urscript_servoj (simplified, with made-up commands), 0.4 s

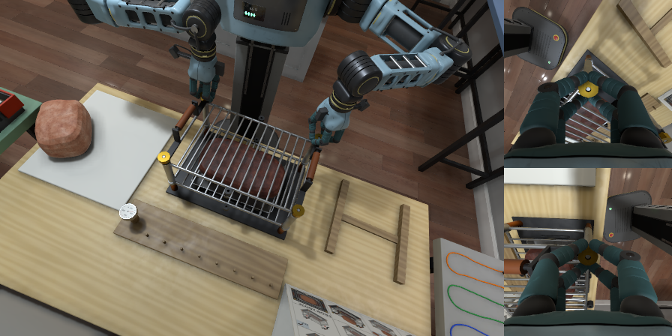R joints 78 49 -75 133 87 -100 -88, 337 -132 204, 0 0 -100, -99 16 0, 0, tips 19 -7 131, 19 9 130, -19 6 130, -19 -6 130. L joints 80 59 -77 120 -92 97 87, 409 209 204, 0 0 -100, 89 45 0, 0, tips 19 7 129, 19 -6 130, -19 -6 130, -19 7 130. Torso joints 704. Base. Camera 858 11 744, -50 4 -87, -15 98 13
right: servoj([1.3532, 0.8589, -1.3106, 2.3223, 1.5269, -1.7386, -1.5409])
right: rq_move(254)
right: set_thumb([0.019, -0.007, 0.131])
right: set_index([0.019, 0.009, 0.130])
right: set_middle([-0.019, 0.006, 0.130])
right: set_ring([-0.019, -0.006, 0.130])
left: servoj([1.4002, 1.0363, -1.3378, 2.1025, -1.6013, 1.6877, 1.5174])
left: rq_move(255)
left: set_thumb([0.019, 0.007, 0.129])
left: set_index([0.019, -0.006, 0.130])
left: set_middle([-0.019, -0.006, 0.130])
left: set_ring([-0.019, 0.007, 0.130])
set_torso([0.704])
set_base([0.000, 0.000, 0.0000])

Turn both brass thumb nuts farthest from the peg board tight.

right: servoj([1.3555, 0.8545, -1.3050, 2.3188, 1.5367, -1.7432, -0.4015])
right: rq_move(255)
right: set_thumb([0.019, 0.001, 0.127])
right: set_index([0.019, -0.002, 0.126])
right: set_middle([-0.019, -0.005, 0.125])
right: set_ring([-0.019, 0.005, 0.125])
left: servoj([1.4255, 1.0349, -1.3580, 2.1040, -1.5903, 1.6874, 0.3825])
left: set_thumb([0.019, 0.000, 0.127])
left: set_index([0.019, 0.004, 0.125])
left: set_middle([-0.019, 0.004, 0.125])
left: set_ring([-0.019, -0.005, 0.125])
set_torso([0.702])
set_base([0.000, 0.000, -0.0003])
